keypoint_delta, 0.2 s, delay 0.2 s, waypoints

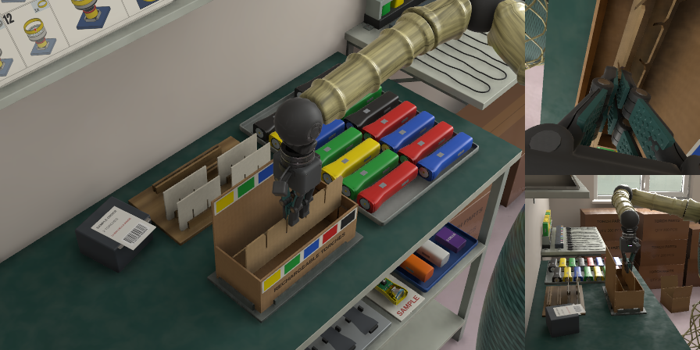R 57 1147 1099, 0 100 -1, -71 1 70, 2. Base. Camera 2108, -1 69 72, 100 1 0

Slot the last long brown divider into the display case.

R501566500495500503501500497 B500500500
